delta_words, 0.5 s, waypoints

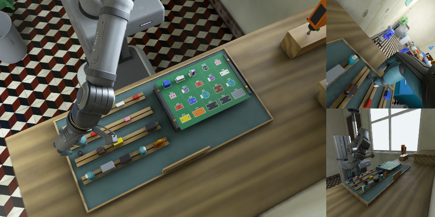R -225 724 183, 0 100 0, -89 0 -46, 12, tips 13 22 105, 13 57 106, 5 36 62. Base. Camera 796, 0 92 38, 100 -1 0

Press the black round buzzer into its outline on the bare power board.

R left 1 down 4 tipaway 0 close 1t500500500i500500500m500500500 B500500500
